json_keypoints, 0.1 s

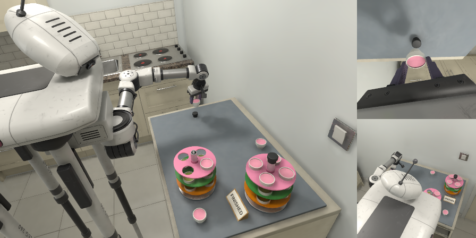R 653 426 136, -9 37 -93, -97 -26 -1, 49. Base. Camera 363 -662 808, 13 81 -58, 97 -23 -11
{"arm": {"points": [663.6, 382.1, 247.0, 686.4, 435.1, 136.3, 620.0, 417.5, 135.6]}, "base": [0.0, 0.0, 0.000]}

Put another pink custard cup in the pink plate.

{"arm": {"points": [622.8, 352.6, 257.3, 640.0, 403.5, 146.0, 583.3, 388.3, 145.9]}, "base": [0.0, 0.3, 0.000]}
